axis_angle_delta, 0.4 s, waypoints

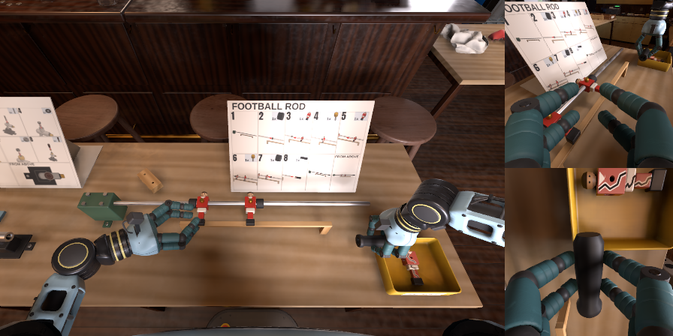R 323 -338 80, 0 0 -100, -100 2 0, 25, tips 19 -21 130, 19 21 131, -19 20 131, -19 -20 131. L 345 145 174, 49 -83 -27, -86 -51 0, 22, tips 19 19 131, 19 -19 131, -19 -19 131, -19 19 131. Base. Head 0 54. Camera 124 -1 692, 58 0 -81, 0 -100 0

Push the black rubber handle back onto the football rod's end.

right position: 5.5 -7.6 0.1; rotation: -0.81 0.50 -0.31 0.1; gripper: 1.1; thumb: 0.0 1.4 -0.5; index: 0.0 -2.3 -0.9; middle: 0.0 -2.1 -0.9; ring: 0.0 2.1 -0.9
left position: 0.0 0.0 0.0; rotation: 0.85 0.36 0.39 0.1; gripper: 2.2; index: 0.0 0.0 0.0; middle: 0.0 0.0 0.0; ring: 0.0 0.0 0.0
base: 0.0 0.0 0.0
head: 0.1 -0.1
